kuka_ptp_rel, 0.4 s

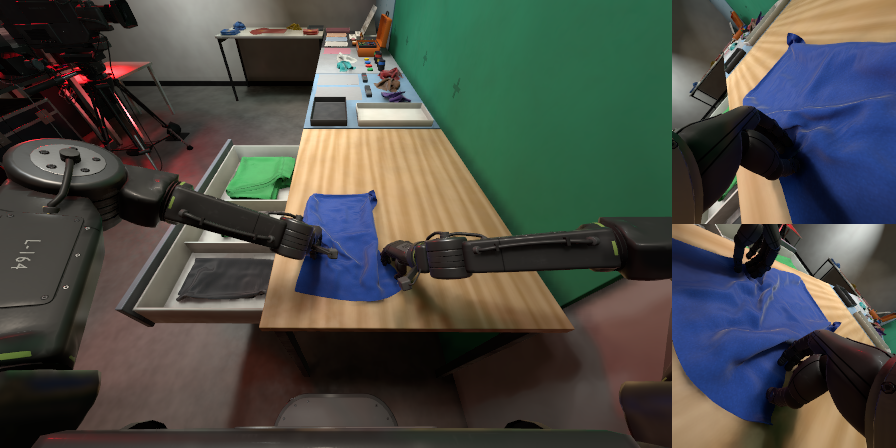R joints 97 55 -125 130 33 -48 75, 433 -144 163, 0 0 -100, 90 44 0, 33, tips 13 16 104, 18 62 106, 4 62 105, -11 62 102, -23 64 92. L joints 99 27 -125 115 41 -59 102, 489 55 163, 0 0 -100, -99 15 0, 17, tips 12 -23 105, 17 -53 105, 3 -52 105, -11 -49 102, -23 -51 92. Torso joints 633. Base. Head 0 48. Camera 131 -1 672, 67 0 -74, 0 -100 0

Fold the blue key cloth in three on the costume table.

R: GRIP(33.4)
L: GRIP(1.1)
L: SET_thumb({thumb_x 0.0, thumb_y -6.3, thumb_z -0.6})
L: SET_index({index_x 0.0, index_y 5.3, index_z 0.2})
L: SET_middle({middle_x 0.0, middle_y 5.8, middle_z 0.1})
L: SET_ring({ring_x -0.1, ring_y 7.3, ring_z 0.2})
L: SET_little({little_x 0.7, little_y 8.0, little_z 0.1})
